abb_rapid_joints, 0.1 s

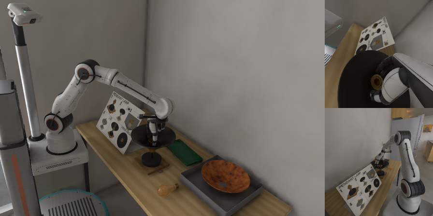R joints 41 26 88 1 100 -153, 517 -256 172, -1 -5 -100, 28 96 -5, 66, tips 21 23 177, 34 111 179, 9 110 178, -14 57 94, -30 56 85. Torso joints 458. Camera -58 -1252 905, 48 77 -42, 86 -50 8
MoveAbsJ [40.5,25.9,87.8,0.6,99.6,-153.4], vmax, fine, tool0;
g_MoveTo 66.4;
Set_thumb [21.2,22.9,176.8];
Set_index [34.1,110.6,178.5];
Set_middle [8.8,110.5,178.3];
Set_ring [-14.4,57.1,93.5];
Set_little [-30.3,55.7,84.8];
Set_torso [457.7];

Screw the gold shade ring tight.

MoveAbsJ [40.5,26.3,87.4,0.4,100.0,-153.2], vmax, fine, tool0;
Set_thumb [21.2,23.1,176.7];
Set_index [34.1,110.5,178.5];
Set_middle [8.9,110.9,178.2];
Set_ring [-14.4,57.1,93.6];
Set_little [-30.5,55.9,84.2];
